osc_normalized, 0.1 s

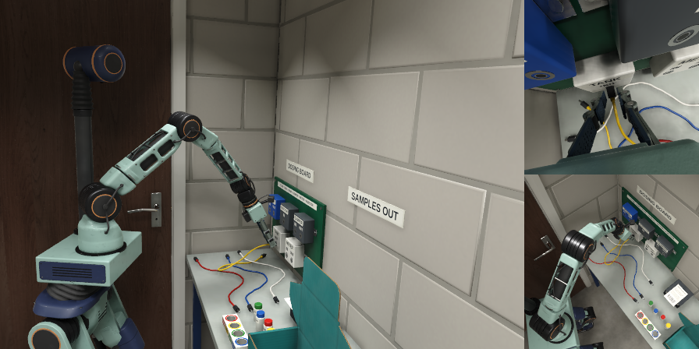R 543 433 115, 45 18 -88, 37 -93 0, 26. Base. Camera 588 -1190 700, -5 98 -19, 100 6 4

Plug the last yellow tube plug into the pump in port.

[-0.046, -0.015, 0.072, 0.000, 0.000, 0.013, 0.62, 0.000, 0.000, 0.000]
